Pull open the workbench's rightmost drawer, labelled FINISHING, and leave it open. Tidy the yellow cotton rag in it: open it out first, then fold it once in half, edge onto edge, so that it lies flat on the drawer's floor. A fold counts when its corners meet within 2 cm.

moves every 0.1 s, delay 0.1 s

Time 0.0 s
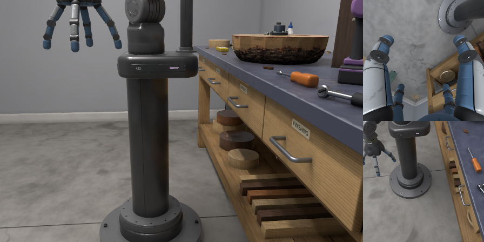C517 R438509450500600500600500509150t500414647i586500647m500586647r414500647e498424516

hold
R507503499500498498500t500506500i494500500m500494500r506500500
R519508496499496495500t500512500i489500500m500489500r511500500
R531513493498494492500t500511500i489500500m500489500r511500500
R540516491497492490500t500509499i490500499m500490499r510500499
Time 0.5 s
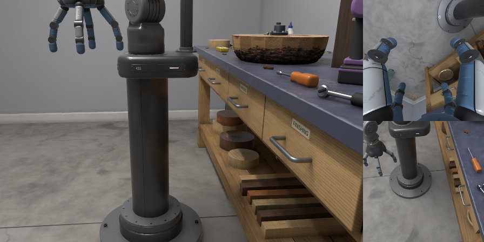C517 R444512449505600499599495513134t500425647i575500647m500575647r425500647e498423517

R544517490497491489500t500506500i489500500m500489500r511500500
R546518490497490489500t500505500i489500500m500489500r511500500
R546519490497490488500t500505500i488500500m500488500r512500500
R546519490497490488500t500507500i489500500m500489500r511500500
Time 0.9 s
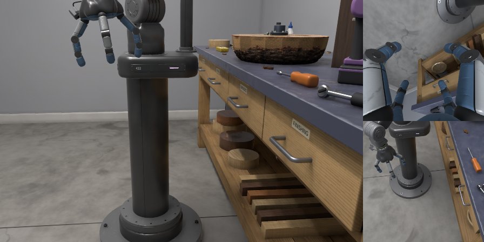C517 R458517445516599496596485523116t500432647i564500647m500564647r436500647e498423517

R546519490497490488500t500508500i489500500m500489500r511500500
R546519490496490488500t500508500i488500500m500488500r512500500
R546519490496490488500t500509500i488500500m500488500r512500500
R546518490497491488500t500509500i488500500m500488500r512500500
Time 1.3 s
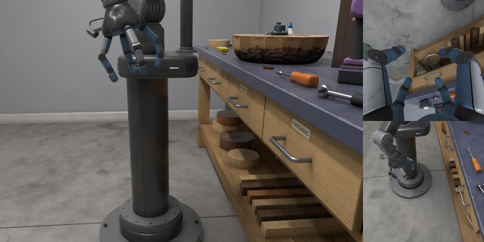C517 R477525440533594495588471538090t500443647i548500647m500548647r452500647e497425515

R547518490497491488500t500509500i488500500m500488500r512500500
R546519490497491488500t500511500i488500500m500488500r512500500
R546519490496490488500t500512500i494500500m500494500r506500500
R545519489497490488500t500512500i494500500m500494500r506500500
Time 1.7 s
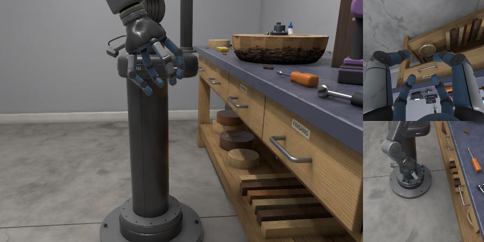C517 R492531436545589495579462547066t500454647i536500647m500536647r464500647e497428511

R546519490497490488500t500512500
R546519490497491488500t500507498i487500496m500487496r513500496
R546519490496491488500t500502500i499500500m500499500r501500500e505523484
R546519489496491488500t500504499i496500499m500496499r504500499
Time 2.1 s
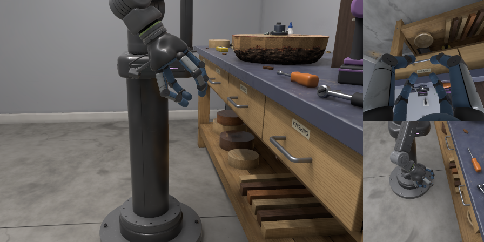C517 R509537432558582498567454558045t500467646i528500645m500528645r472500645e497434506

R546519489497490489500t500501501i505500502m500505502r495500502
R546519490497490489500i503500501r497500501
R543518490497491489500m500503501
R540517491497492489500
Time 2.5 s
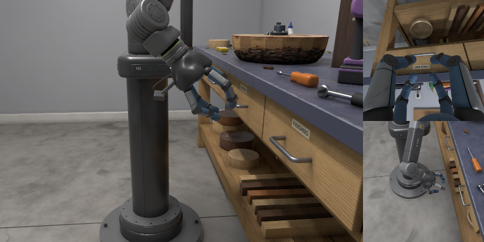C517 R527545427570572503550448569048t500468647i531500647m500531647r469500647e499446498

R534514492497493491500i501500500r499500500
R528512494498494493500
R520508496499496495500
hold
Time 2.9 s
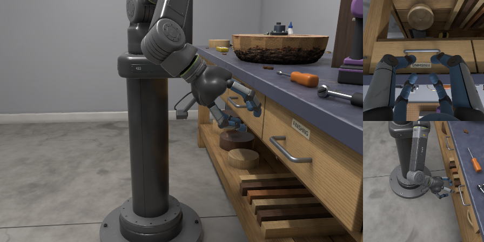C517 R538549424576565507540446574048t500468647i532500647m500531647r468500647e498455494

hold
hold
R501501500
R509509500
R518517501
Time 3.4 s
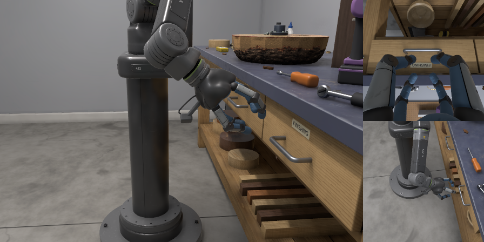C517 R539549424576564507539445574048t500468647i532500647m500531647r468500647e498455493

R525525503
R527527503
R528528503
R529527503
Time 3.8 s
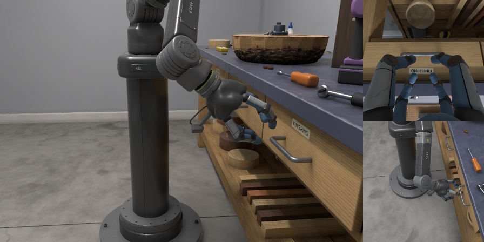C517 R548558424576564507539445574048t500468647i532500647m500531647r468500647e502463492

R528526503
R526523503
R521519502
R517515503
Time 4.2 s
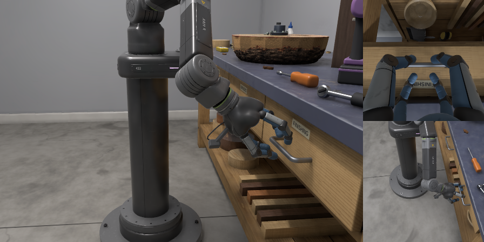C517 R557567425576564508539445574048t500468647i532500647m500531647r468500647e504471492

R511509502
hold
hold
hold
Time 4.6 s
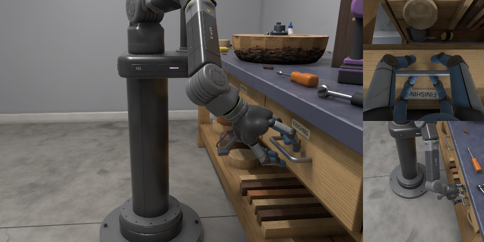C517 R561570425576564507539446574048t500468647i532500647m500531647r468500647e505473492

Rt500503500i497500500m500497500r503500500
Rt500506500i495500500m500494500r505500500
Ri495500500r505500500
Rt500506500i495500500m500494500r505500500
Rt500505500i495500500m500494500r505500500
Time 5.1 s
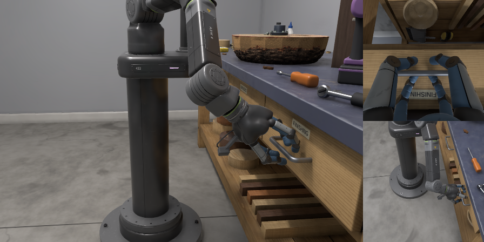C517 R561570425576564507539446574037t500473647i527500647m500526647r473500647e505473492

Rt500505500i495500500m500494500r505500500
Rt500505500i494500500m500494500r506500500
Rt500505500i494500500m500494500r506500500
Rt500505500i494500500m500494500r506500500
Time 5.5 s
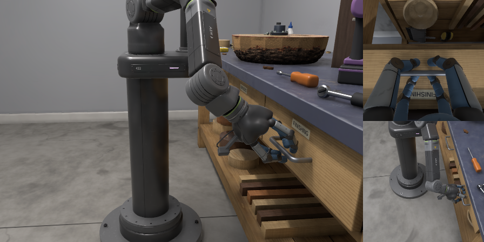C517 R561570425576564507539446574024t500480647i521500647m500520647r479500647e505473492

Rt500505500i494500500m500494500r506500500
Rt500505500i494500500m500493500r506500500
Rt500506500i494500500m500493500r506500500
Rt500506499i494500499m500493499r506500499
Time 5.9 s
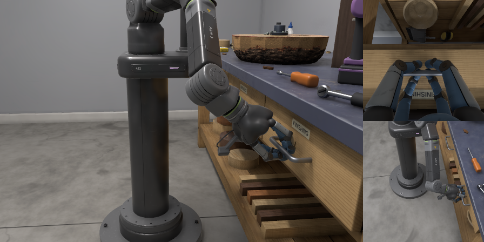C517 R561570425576564507539446574009t500487647i514500647m500512648r486500647e505473492

Rt500506500i494500499m500493499r506500499
Rt500501500i494500500r506500500
Ri494500500r506500500
Rt500502499i495500499r505500499
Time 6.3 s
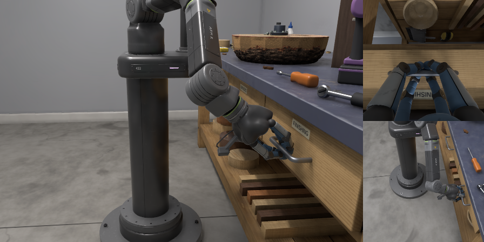C517 R561570425576564507539446574003t500489648i510500648m500508648r490500648e505473492

Rt500511495i487501492m500485492r513501492
Rt500517491i479501485m500477485r521501485
Rt500517490i478501484m500476483r522501484
Rt500515491i480501486m500478485r520501486
Rt500517489i477501484m500475482r524501484
Rt500520487i473501481m500471479r527501481
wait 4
R499498500
hold
hold
R490498498t500523484i469501475m500467473r531501475
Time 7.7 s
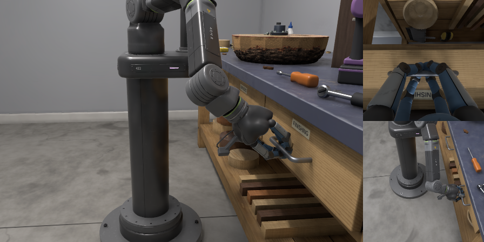C517 R561570425576564507539445574000t500492646i508499646m500506647r492499646e505473492

R479498497t500525482i466501472m500464470r534501472
R463499494t500526481i465500470m500463468r536501470
R448498492i466500471
R439498490
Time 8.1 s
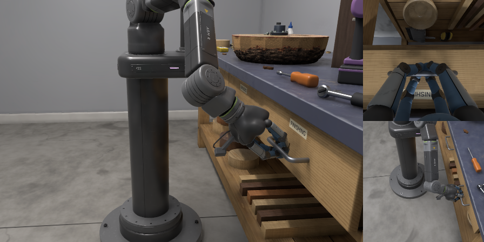C517 R556570425576564508538445574000t500493646i506501645m499506647r492499646e502472491

R435498490
R433498490
R432498490
R433498490
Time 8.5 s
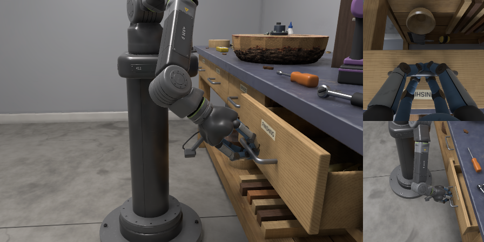C517 R539570423576564508538445574000t500493646i506501646m499506647r492499646e496471488

R433498490
R432498490e472504490
R432498490e471506490
R432498490e469508491
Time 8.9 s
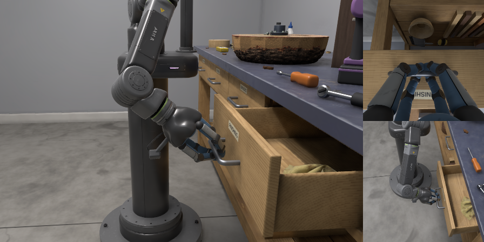C517 R518570422576564508538445574000t500493646i506501646m499506647r492499646e487472485

R433498490
R433498490
R433498490
R435498491
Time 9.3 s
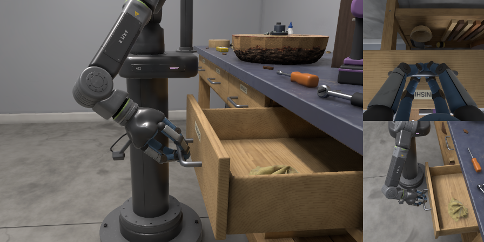C517 R495570419576564508538445574000t500493646i506501646m499506647r492500646e474476482

R438498491
R445498492
R451498493
R460498494
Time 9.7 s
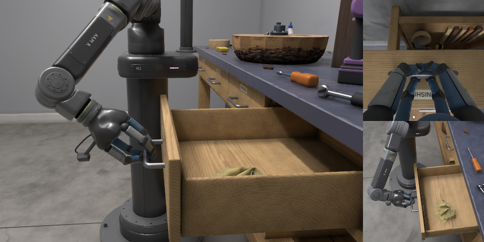C517 R477570418576564508538445574000t500493646i506501646m499506647r492500646e463481482

R467498495
R477498497
hold
hold
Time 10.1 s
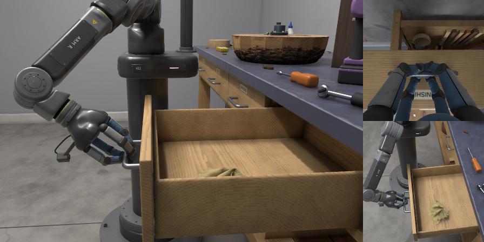C517 R469570417576564508538445574000t500493646i506501646m499506647r492500646e459484482

hold
R500500500500500500500
hold
hold
hold
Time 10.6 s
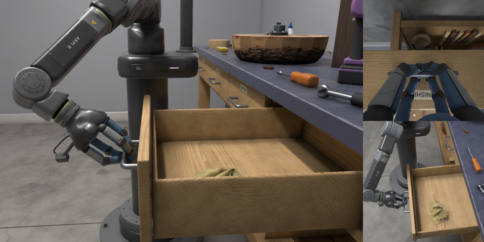C517 R469570417576564508538445574000t500493646i507501646m499506647r492499646e459484482

R500500500
hold
Ri466499471r535500470
Rt500524481i467498471m500464468
Rm499464468r534500470
Rt500511492i484498488m499483487r518501488
Rt500497501i504498501m498505501r497501501
Rt500491501i510497501m498510501r491501501
Rt500486500i514498501m498514500r487500500
Rt500486500i515498501m498515500r486500500
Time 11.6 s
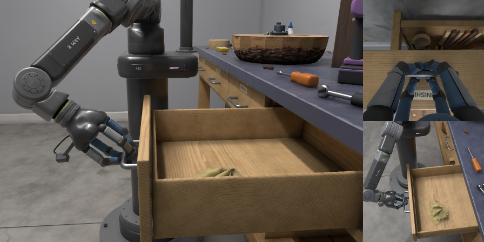C517 R469570417576564508538445574009t500487646i513498646m498512647r487500647e459484482

Rt500491500i510500500m500511500
Rm501506500r495500500
Ri501501500
Rt500501500m501500500
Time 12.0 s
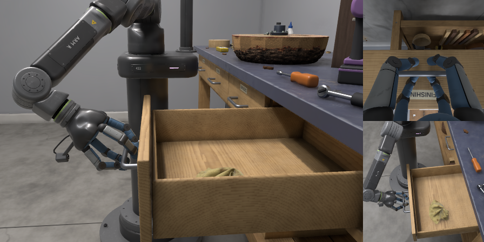C517 R469570417576564508538445574033t500475646i524498646m498524647r476500647e459484482

Ri500501500m501499500
Ri499501500m501499500r501500500
hold
hold
Rt500501500i499501500m501499500
hold
R500501500499501500500
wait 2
